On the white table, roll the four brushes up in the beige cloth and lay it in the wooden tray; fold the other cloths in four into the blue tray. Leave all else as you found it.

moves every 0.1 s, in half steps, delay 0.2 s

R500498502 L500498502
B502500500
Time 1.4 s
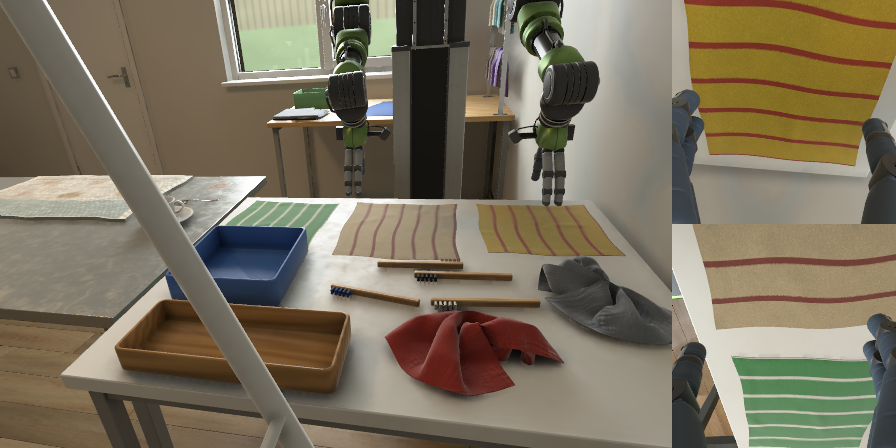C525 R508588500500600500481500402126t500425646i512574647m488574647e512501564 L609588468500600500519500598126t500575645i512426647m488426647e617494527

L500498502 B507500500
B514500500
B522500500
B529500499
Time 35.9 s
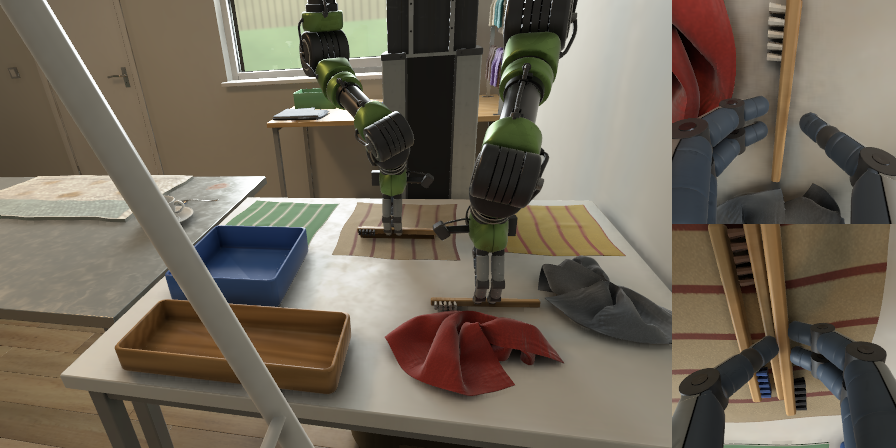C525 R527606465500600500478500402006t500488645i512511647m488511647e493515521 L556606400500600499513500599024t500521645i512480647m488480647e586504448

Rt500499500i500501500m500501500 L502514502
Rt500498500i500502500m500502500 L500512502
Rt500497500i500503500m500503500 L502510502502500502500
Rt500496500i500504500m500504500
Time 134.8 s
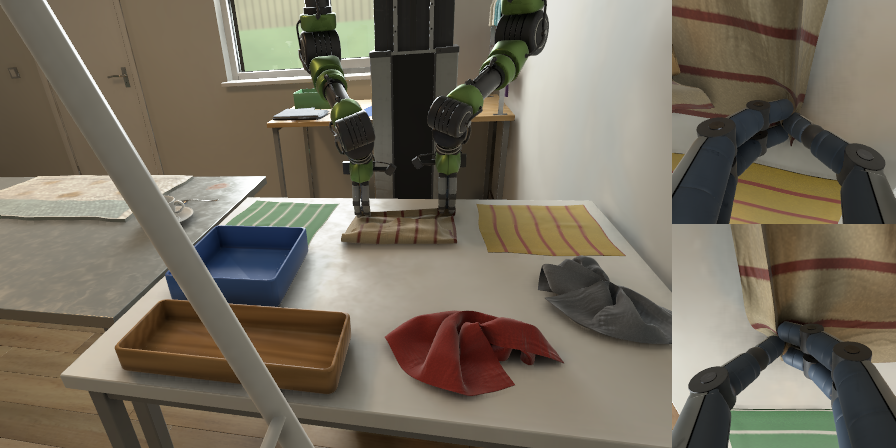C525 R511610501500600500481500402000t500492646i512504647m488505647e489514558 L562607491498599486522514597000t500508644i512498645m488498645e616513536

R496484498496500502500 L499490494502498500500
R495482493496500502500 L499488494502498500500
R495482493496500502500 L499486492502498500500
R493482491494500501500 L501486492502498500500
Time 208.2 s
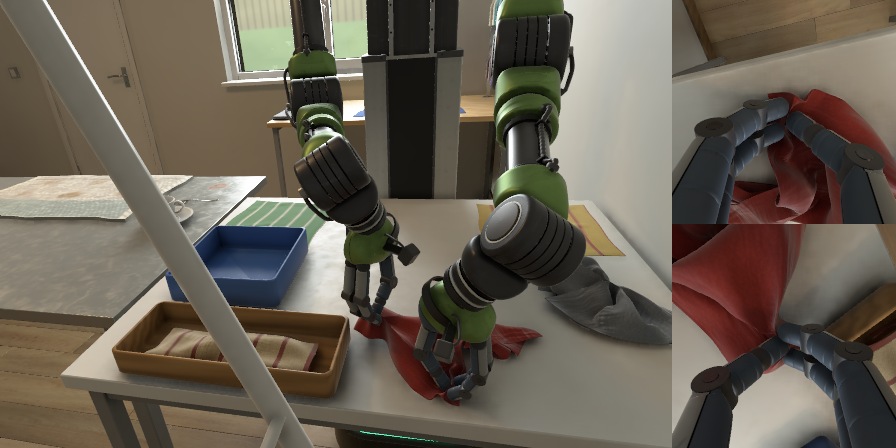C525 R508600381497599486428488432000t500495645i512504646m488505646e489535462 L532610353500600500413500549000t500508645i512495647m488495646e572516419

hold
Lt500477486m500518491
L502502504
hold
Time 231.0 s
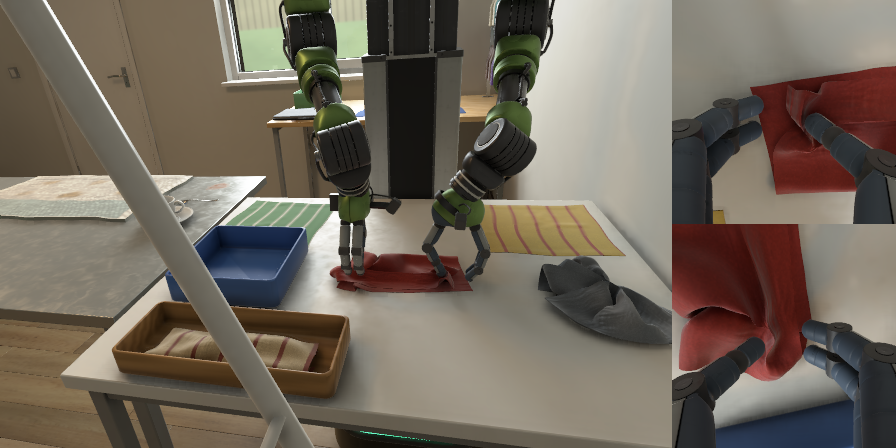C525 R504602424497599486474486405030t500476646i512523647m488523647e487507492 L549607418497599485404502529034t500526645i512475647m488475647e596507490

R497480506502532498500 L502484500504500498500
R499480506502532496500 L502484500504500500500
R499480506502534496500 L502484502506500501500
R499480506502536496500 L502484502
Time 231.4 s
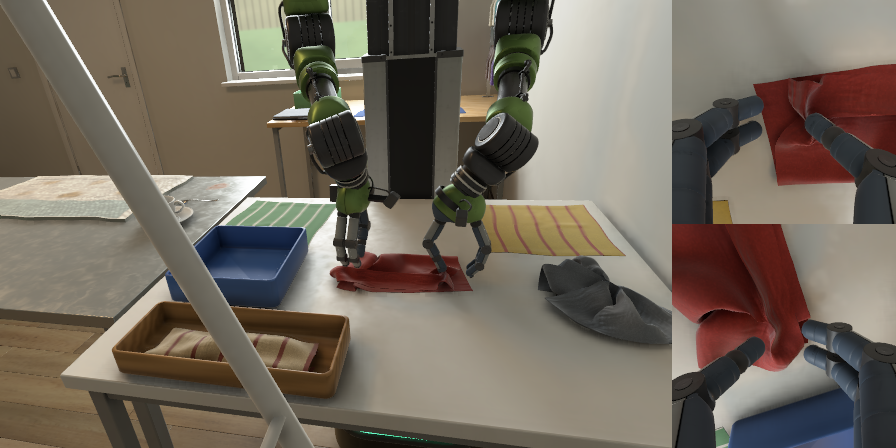C525 R503598424496599488457488411030t500476646i512523647m488523647e487507494 L550604418498599488404502529034t500526645i512475647m488475647e596507490

R497482506502536498500 L502484502504498498500
R499482508502536496500 L504482502504498498500
R499482508502538496500 L504482502504498498500
R499484508502538496500 L504482504
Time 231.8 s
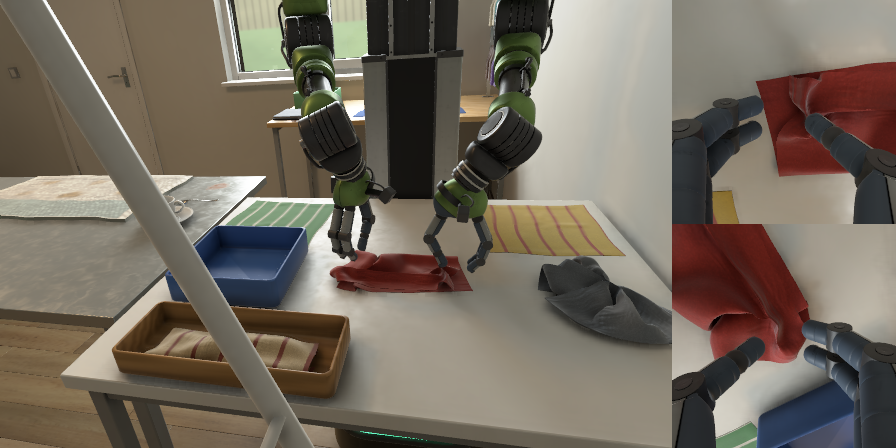C525 R503595425496599491439490421030t500476646i512523647m488523647e486507497 L550602418498600491404501528034t500526645i512475647m488475647e596507490

R497484508502538496500 L504482504504498498500
R497486510502538496500 L504482504
R497486508502538496500 L506482505504498498500
R499488508502538498500 L506484505504500500500
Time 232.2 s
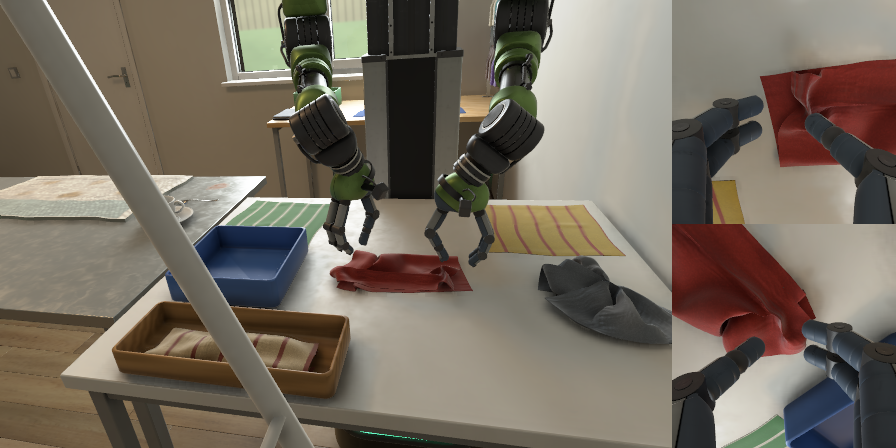C525 R503592426496600493423493437030t500476646i512523647m488523647e485507501 L551599419499600493404501527034t500526645i512475647m488475647e596507491

R499490510502538498500 L506484505504500500500
R499490510502536498500 L503484506504500500500
R497492510502536496500 L503484506504498498500
R499494510502534496500 L503484506
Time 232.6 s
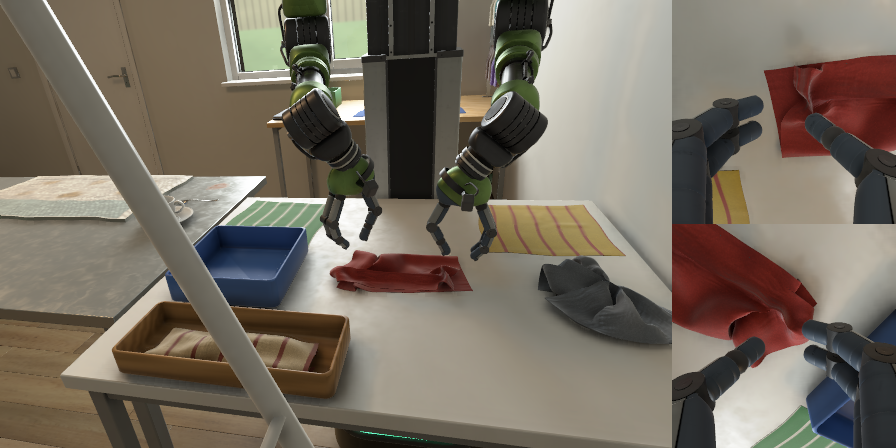C525 R503590428496600496410495456030t500476646i512523647m488523647e485508505 L551596419499600495404500527034t500526645i512475647m488475647e597507492

R499494510502534496500 L506484505504498498500
R499494510502530498500 L506484505
R499496510502530498500 L506486505
R499496508502528498500 L503488506502500500500
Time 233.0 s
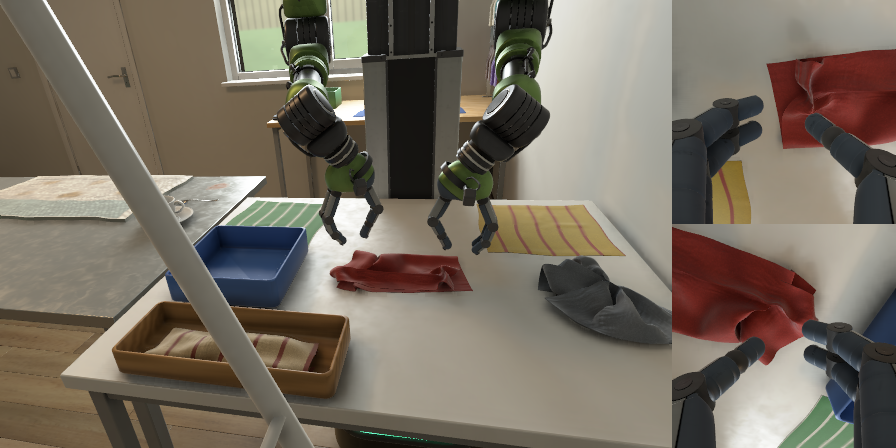C525 R502589429498600498403498475030t500476646i512523647m488523647e485507509 L552593420500600498403501526034t500526645i512475647m488475647e597507493

R499498508502526498500 L503488506
R497498508500524498500 L503488506504498500500
R499498508500520498500 L503490506
R499498508500516498500 L503492506
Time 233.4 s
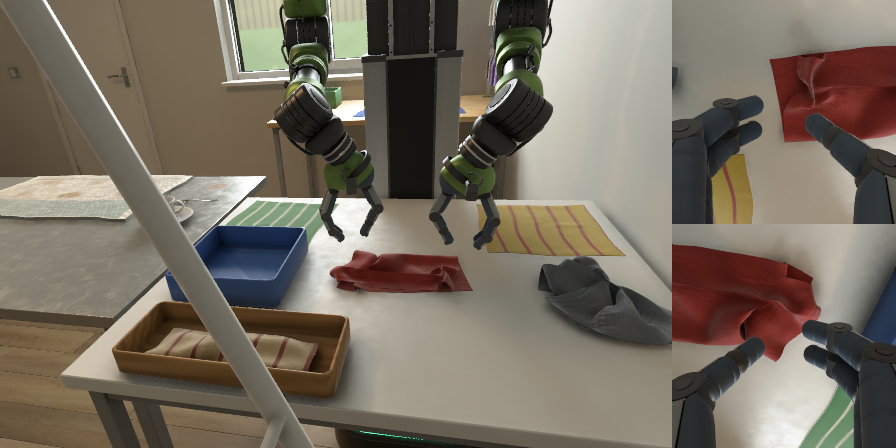C525 R502589430499600500400499491030t500476646i512523647m488523647e485507512 L553591421500600499403500526034t500526645i512475647m488475647e597507494

R499498506500512498500
R500500504500506500500
hold
hold
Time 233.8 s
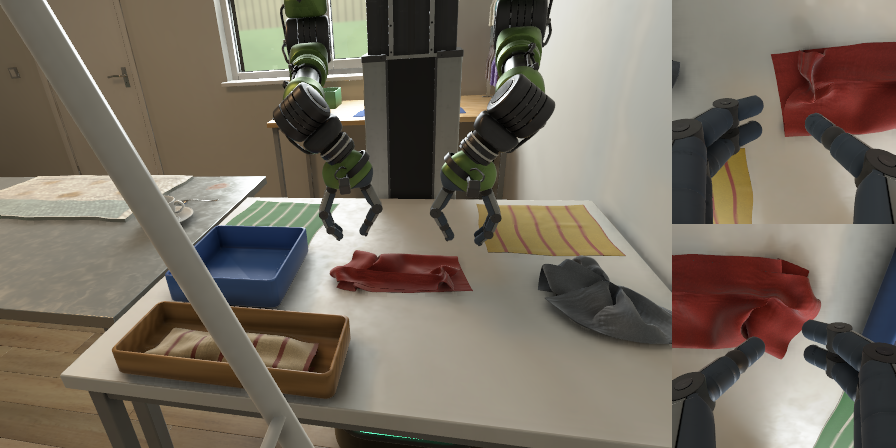C525 R502589431500600500400500501030t500476646i512523647m488523647e485507514 L553590421500600500403500525034t500526645i512475647m488475647e597507494

hold
R505500509500502498500 L494502497500500502500
R510502517499504494500 L487504493502500504500
R518506526499504490500 L479508490501500508500
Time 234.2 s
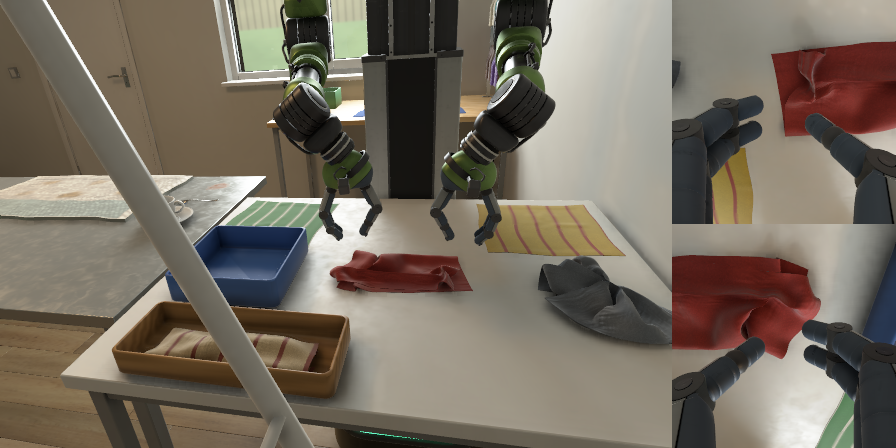C525 R502589431500600500400500501030t500476646i512523647m488523647e485507514 L553590421500600500403500525034t500526645i512475647m488475647e597507494

R521510528497506488500 L475510488503498510500
R523514530497508486500 L473514487503498514500
R523518532497508486500 L471518487503498514500
R521524530498508484500 L473524489502498516500
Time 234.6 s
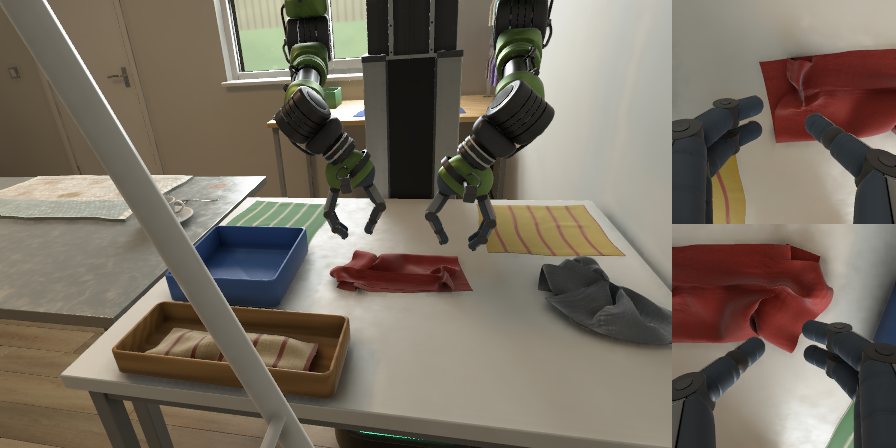C525 R505591435506600499400506505030t500476646i512523647m488523647e485507518 L549592419494600502403494524034t500526645i512475647m488475647e596507490

R521528528498510484500 L473526487502498516500
R518532524498510484500 L477530492502498516500
R517534516498510484500 L481532492502498516500
R513536511497508486500 L484534499503498514500
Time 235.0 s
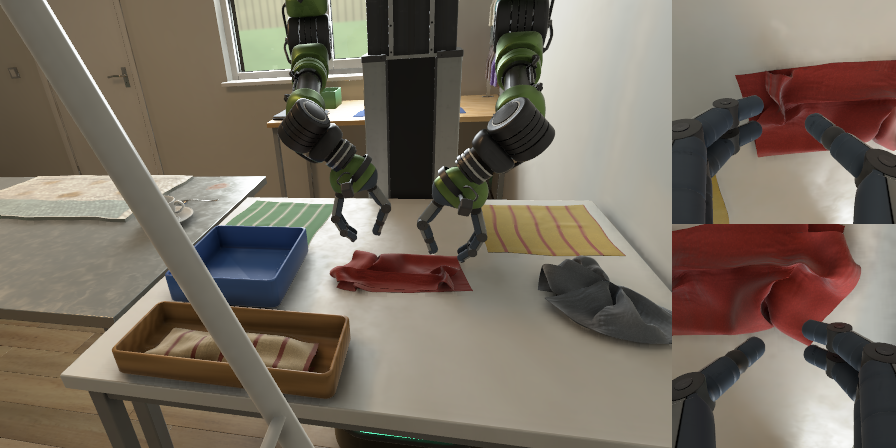C525 R509595440516599497402516510030t500476646i512523647m488523647e486506521 L544597417485599503404484523034t500526645i512475647m488475647e594508485

R511538507499506488500 L488532499503496512500
R510538503499504492500 L490534503501498508500
R508538501 L494534503
R506536503 L496532502
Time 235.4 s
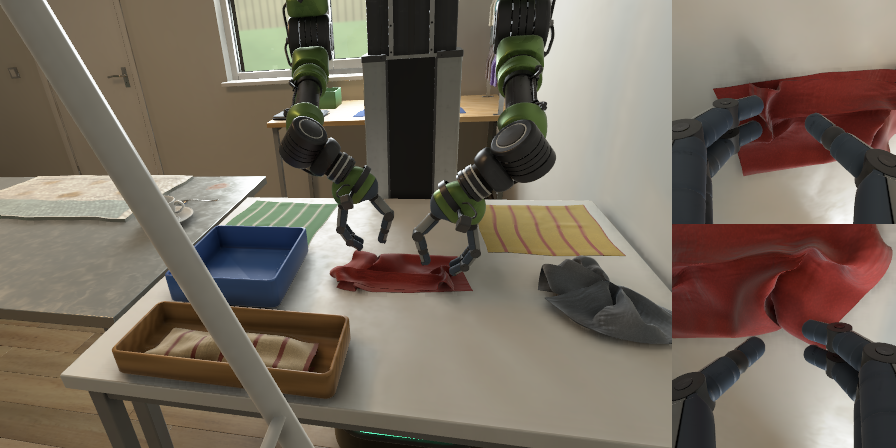C525 R512602441523597496404523514030t500476646i512523647m488523647e486506519 L541603416477597505405477521034t500526645i512475647m488475647e593507480

R504532502 L498526504
R502522502 L498516502
hold
hold
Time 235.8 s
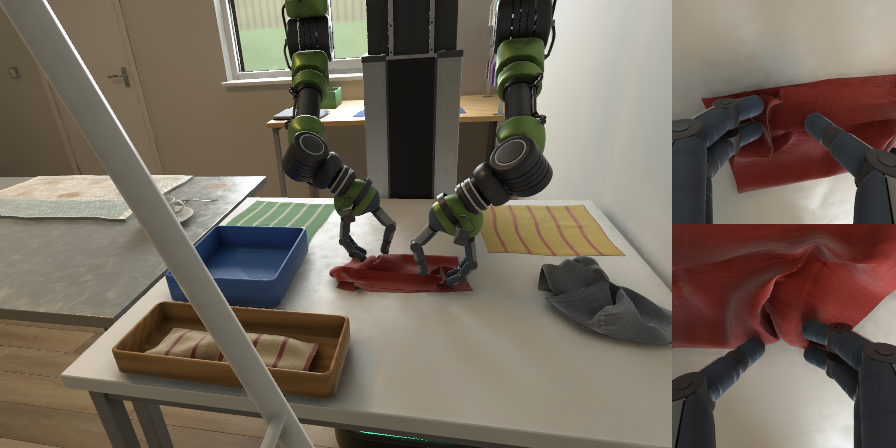C525 R512607441524597495404524514030t500476646i512523647m488523647e486507516 L541607416477597505405476522034t500526645i512475647m488475647e591507477

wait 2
L502500502
L500502502
R500502500
L500502502
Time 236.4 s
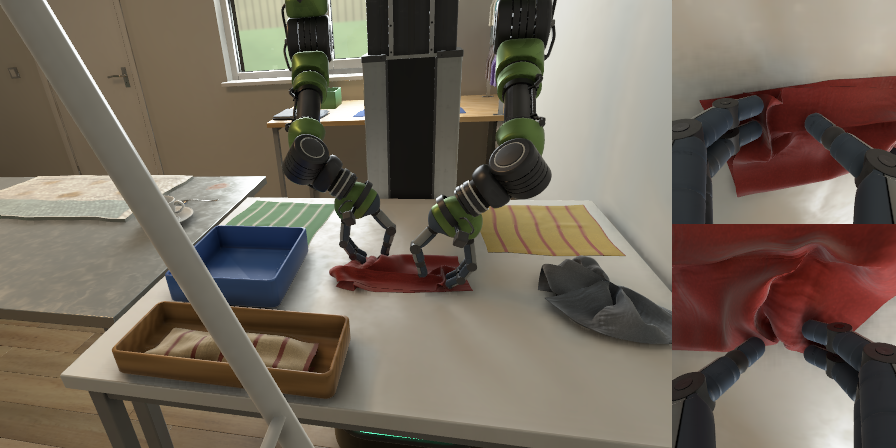C525 R512608441524597495404524514030t500476646i512523647m488523647e486507516 L541608417477597505405476522034t500526645i512475647m488475647e591507477

L500502502
hold
R498500504 L502502500
R494500503 L504502500
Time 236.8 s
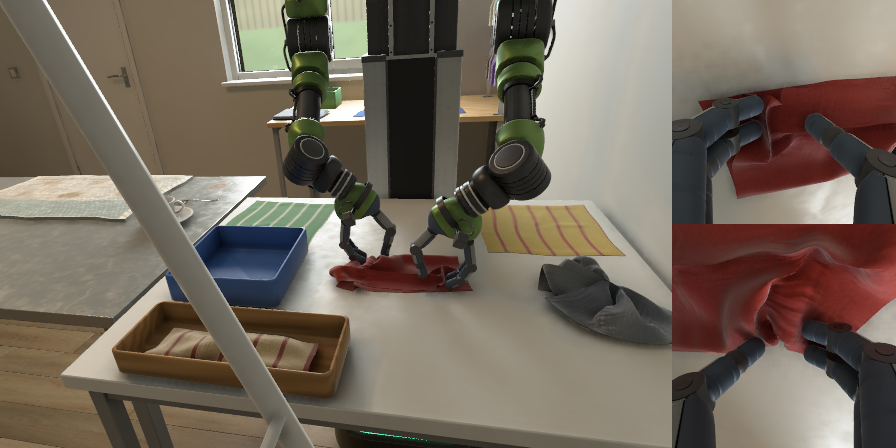C525 R512608441524597495404524514030t500476646i512523646m488523647e486507515 L541608417477597505405476522034t500526645i512475647m488475647e591507477

R489502505 L508502501
R486502505 L510502501
R483502506i500501501 L512502499
R483504508 L512502499
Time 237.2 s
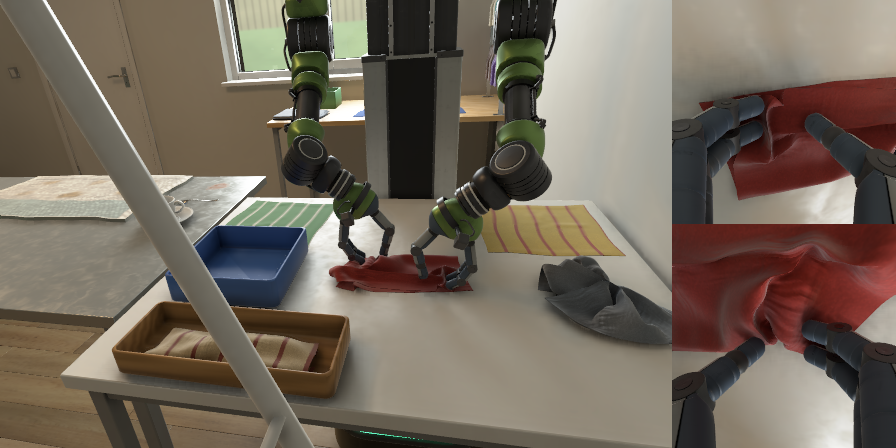C525 R511608441524597495404524514030t500476646i512522646m488523647e486507515 L541609416477597504405476522033t500526645i512476646m488475646e591507476

R481504508 L512502499
R481504508 L512502499i500497501
R479504508 L514504499i500496501
R481506508i500503500 L514504499
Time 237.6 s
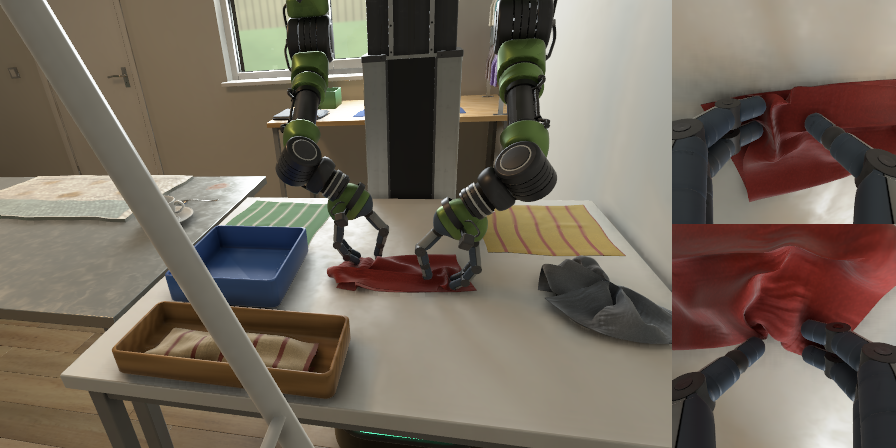C525 R508609442524597495404524514029t500476646i512521647m488522646e487507516 L543609416477597504405476522033t500526645i512477646m488476646e591507476

R481506508m500503501 L512504499i500495501
R483506506i500505501 L512504501i500494502m500498501
R485504507m500505501 L510504501m500497501
R487504505i500506502m500506502 L510504501i500493502
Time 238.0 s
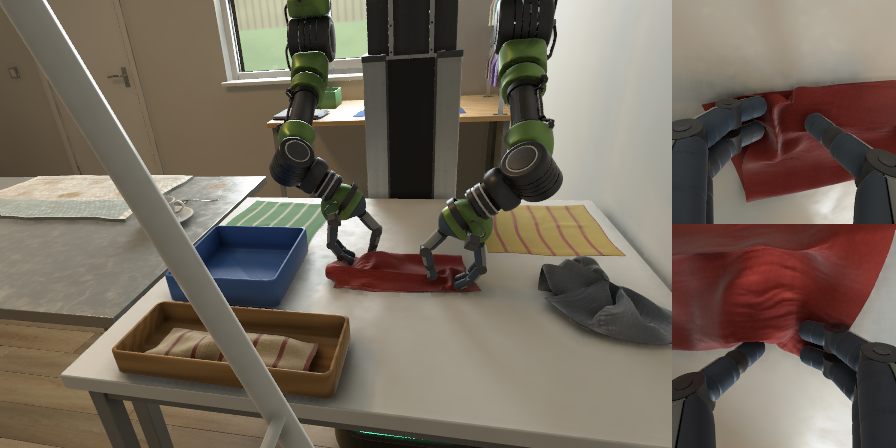C525 R505609443524597495404524514027t500476646i512520646m488520646e487507516 L545609416477597504405476522032t500526645i512478646m488477646e592507476

R491504505i500507502m500507502 Li500492502m500496501
Rm500507502
Ri500508502m500508502 Li500491502m500495501
Li500490502
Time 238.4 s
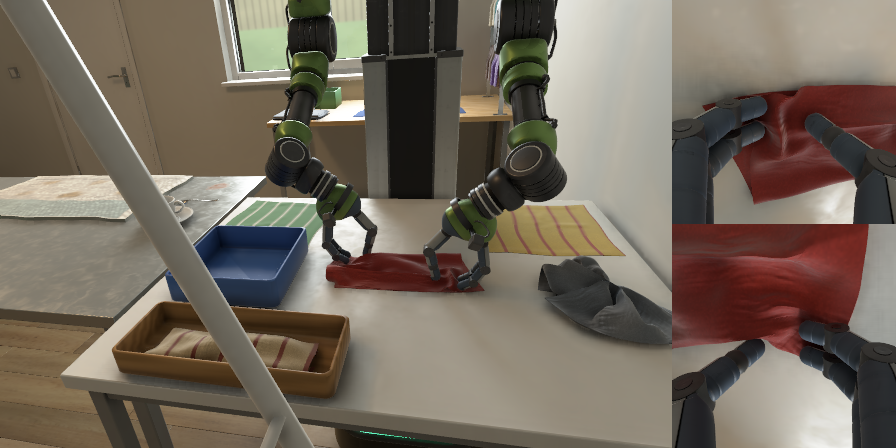C525 R503609443524597495404524514028t500476646i512521646m488520646e488507516 L546609415477597504405476522032t500526645i512478646m488477646e592507476

Ri500508502m500508503 Li500490503
Ri500508502m500508503 Li500490503m500495502
Ri500508502m500509503 Li500490503
Ri500508502
Ri500508502 Li500490502m500495501
R500502502i500508502m500510502 L502498502i500489502
R502492502502500502500 L502488502500500496500
R502480500502500504500i500508502 L502474502501500494500
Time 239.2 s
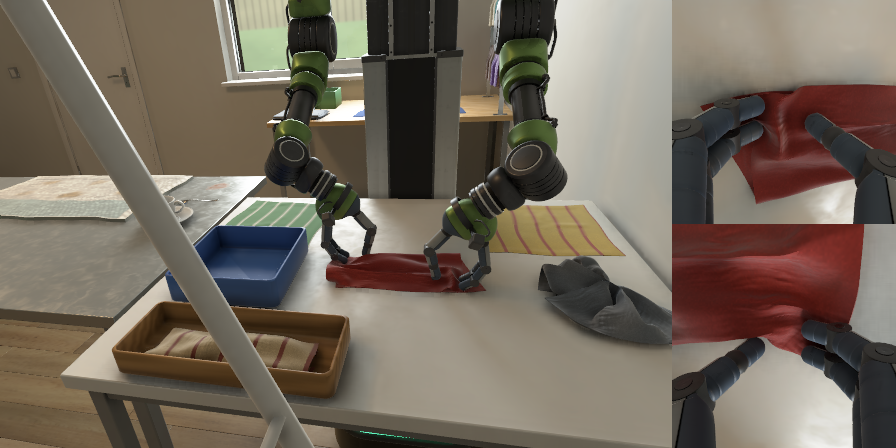C525 R503609444523597495404524514030t500476646i512523646m488522646e488507516 L547609415477597504405477522034t500526645i512475646m488474647e592507477

R506470501501500506500 L502462502499500492500i500493502m500501500
R508464497501502508500i500499500m500501500 L508454501499500490500i500502500m500503499
R513464495501502510500t500503499i500494498m500495498 L514452501497500486500i500507498
R519464490503502512500t500507498i500490497m500491497 L524452500498500484500i500508498m500502499
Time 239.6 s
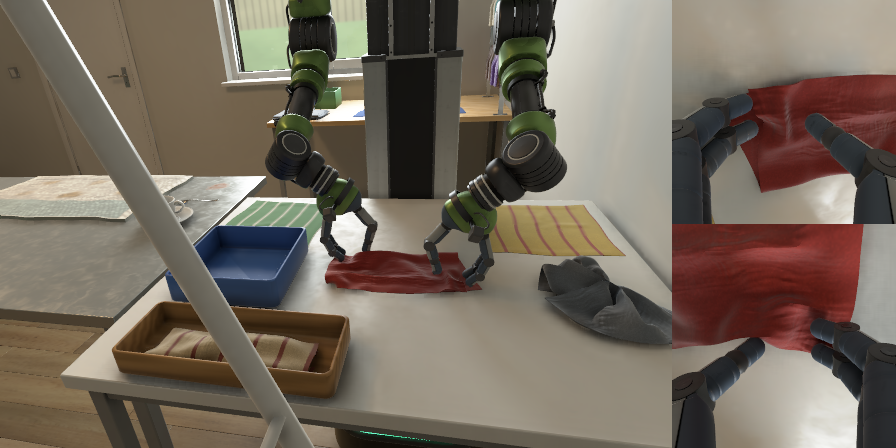C525 R503605443520598496403521515037t500476646i512530648m488530648e488507519 L547604415481598504404481522040t500526645i512466649m488472647e593508481

R528466483503500512500t500499500i500496499m500495499 L536452497496500484500i500506499
R536466475503500512500t500501500i500498500 L549456495498500484500m500501500
R543470470501502512500t500496501i500501501m500499501 L559460493498500484500
R547474468501502512500 L563466492498500484500
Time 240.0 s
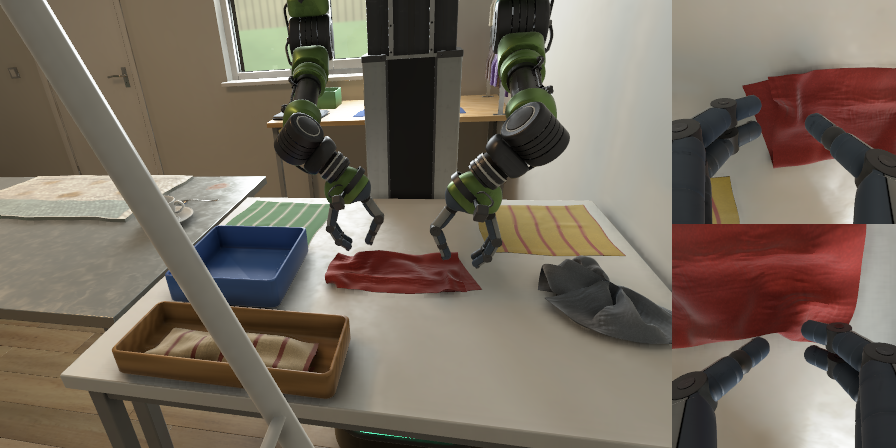C525 R507599441513599498402513516028t500478645i512523646m488524646e486506521 L553595415491600502403491522035t500526645i512474647m488474646e594507487

R549478468501502512500 L563472492497500486500
R549484470503502510500 L559478491
R547490472501500508500 L557484489
R541496472501500506500 L555488487
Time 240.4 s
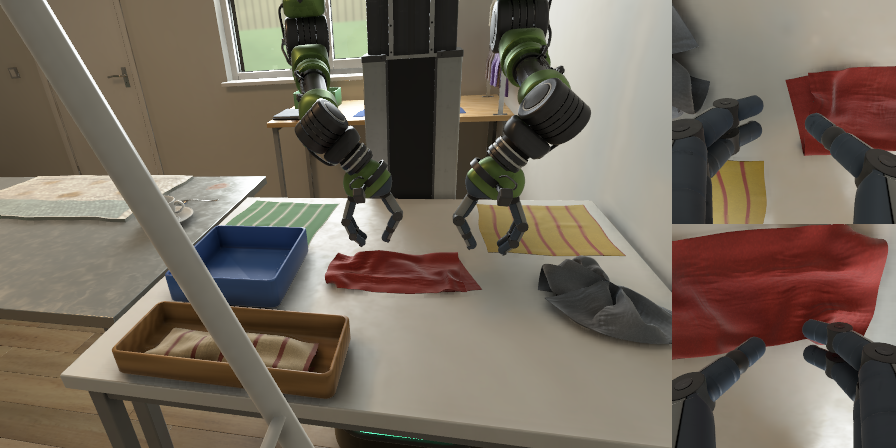C525 R515595435505600499402505517030t500476645i512523647m488523647e483507517 L564590413499600501403499522034t500526645i512475647m488475647e594507490

R536500475501500506500 L551490487
R532500477 L547492488500500498500
R528498483500500504500 L541494490
R521498486 L531498493
